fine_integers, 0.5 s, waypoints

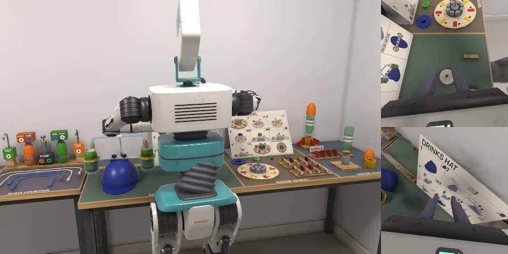R 549 -96 256, 36 21 -91, 51 -86 0, 42. L 325 -95 80, 8 -51 -86, -99 -15 0, 44. Base. Camera -1192 276 693, 94 -21 -26, -22 -97 -1
54852,-9601,25565,-28586,-7771,-6300,4152,32451,-9465,8008,20700,-17859,5714,4372,0,0,0

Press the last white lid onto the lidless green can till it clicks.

54827,-9590,25572,-28589,-7770,-6298,4152,32096,-8994,2632,20652,-17799,5754,4372,-7,6,-4
